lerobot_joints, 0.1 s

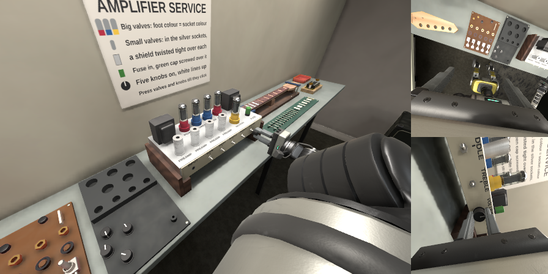R joints 125 132 -147 79 21 42 -50, 300 -626 88, 100 -9 0, 0 0 100, 24. L joints 165 9 -145 56 162 -115 25, 373 155 578, 0 0 -100, 0 -100 0, 110. Torso joints 485. Base. Head -48 38. Camera 98 -64 497, 53 -59 -61, -74 -67 0
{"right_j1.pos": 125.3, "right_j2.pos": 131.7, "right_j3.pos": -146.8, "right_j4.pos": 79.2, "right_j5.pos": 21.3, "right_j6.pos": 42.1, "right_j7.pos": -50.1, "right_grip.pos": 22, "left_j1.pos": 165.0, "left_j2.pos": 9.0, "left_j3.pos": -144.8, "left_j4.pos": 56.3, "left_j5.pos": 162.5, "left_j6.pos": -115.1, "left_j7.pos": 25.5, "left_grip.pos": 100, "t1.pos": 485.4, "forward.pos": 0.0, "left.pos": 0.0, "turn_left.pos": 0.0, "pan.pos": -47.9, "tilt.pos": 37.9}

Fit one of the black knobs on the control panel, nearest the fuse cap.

{"right_j1.pos": 126.6, "right_j2.pos": 131.9, "right_j3.pos": -146.9, "right_j4.pos": 79.1, "right_j5.pos": 19.8, "right_j6.pos": 41.3, "right_j7.pos": -49.1, "right_grip.pos": 0, "left_j1.pos": 165.1, "left_j2.pos": 9.1, "left_j3.pos": -144.8, "left_j4.pos": 56.5, "left_j5.pos": 162.5, "left_j6.pos": -115.0, "left_j7.pos": 25.5, "left_grip.pos": 100, "t1.pos": 485.7, "forward.pos": 0.1, "left.pos": -0.1, "turn_left.pos": 0.0, "pan.pos": -47.9, "tilt.pos": 37.9}
